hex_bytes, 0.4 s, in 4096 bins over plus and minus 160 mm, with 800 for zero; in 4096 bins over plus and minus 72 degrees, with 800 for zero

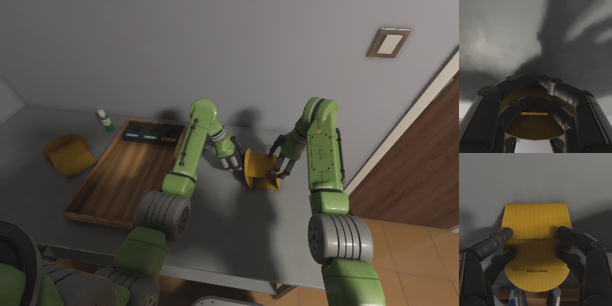R 162 595 451, -31 95 5, -16 0 -99, 60, tips 18 -38 147, 18 38 147, -18 38 146, -18 -38 147. L 33 622 471, 44 90 -8, 17 1 99, 7, tips 18 11 146, 18 -11 146, -18 -11 146, -18 11 146. Base. Camera 672, 0 76 65, 100 0 0

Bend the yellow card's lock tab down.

8008008008008008008788008008008008008008008008008008008007707FD863800800800F1980080080080080080080080080080080C806800800800
